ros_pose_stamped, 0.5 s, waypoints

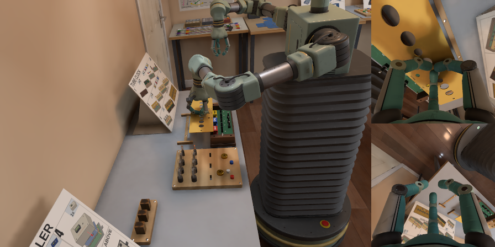R 394 -405 200, 0 0 -100, -17 99 0, 25, tips 0 -20 146, 18 10 146, -18 10 147. L 510 58 79, 8 0 -100, 100 -1 8, 6, tips 0 10 130, 10 -5 132, -11 -5 132. Base. Camera 441 1134 732, 11 -83 -54, -99 -6 -11
right_pose: {position: {x: 0.3937, y: -0.4046, z: 0.1999}, orientation: {x: 0.086, y: -0.996, z: 0.001, w: 0.001}}
right_gripper: {position: 0.0246}
right_thumb: {thumb_x: 0.0000, thumb_y: -0.0200, thumb_z: 0.1465}
right_index: {index_x: 0.0175, index_y: 0.0103, index_z: 0.1464}
right_middle: {middle_x: -0.0177, middle_y: 0.0102, middle_z: 0.1466}
left_pose: {position: {x: 0.5101, y: 0.0579, z: 0.0788}, orientation: {x: 0.709, y: 0.704, z: 0.027, w: 0.027}}
left_gripper: {position: 0.0063}
left_thumb: {thumb_x: 0.0000, thumb_y: 0.0103, thumb_z: 0.1303}
left_index: {index_x: 0.0104, index_y: -0.0045, index_z: 0.1320}
left_middle: {middle_x: -0.0108, middle_y: -0.0045, middle_z: 0.1320}
base: {forward: 0.0000, left: 0.0000, turn_left: 0.000}

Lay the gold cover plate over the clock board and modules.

right_pose: {position: {x: 0.3941, y: -0.4043, z: 0.1997}, orientation: {x: 0.084, y: -0.996, z: -0.001, w: -0.001}}
right_index: {index_x: 0.0172, index_y: 0.0102, index_z: 0.1470}
right_middle: {middle_x: -0.0172, middle_y: 0.0097, middle_z: 0.1468}
left_pose: {position: {x: 0.4900, y: 0.0587, z: 0.0768}, orientation: {x: 0.709, y: 0.705, z: 0.022, w: 0.024}}
left_gripper: {position: 0.0000}
left_thumb: {thumb_x: 0.0000, thumb_y: 0.0109, thumb_z: 0.1308}
left_index: {index_x: 0.0055, index_y: -0.0031, index_z: 0.1289}
left_middle: {middle_x: -0.0063, middle_y: -0.0037, middle_z: 0.1292}
